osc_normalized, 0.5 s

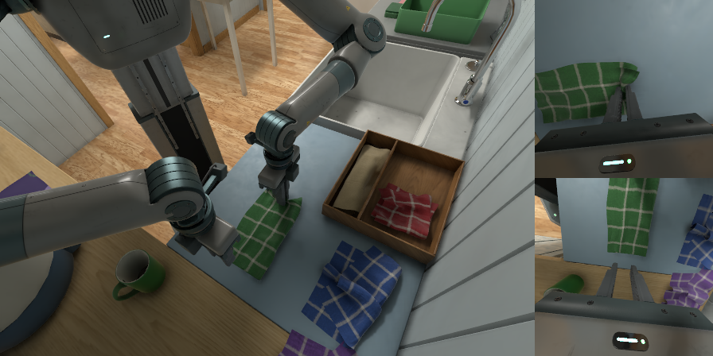R 546 -95 121, 0 1 -100, 92 39 0, 30. L 453 123 13, 2 -3 -100, -43 90 -3, 10. Base. Camera 802 -78 669, -54 25 -81, 55 83 -11

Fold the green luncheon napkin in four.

[0.000, 0.000, 0.000, 0.000, 0.000, 0.000, 0.53, 0.004, -0.007, 0.013, 0.000, 0.000, 0.000, 0.92, 0.000, 0.000, 0.000]
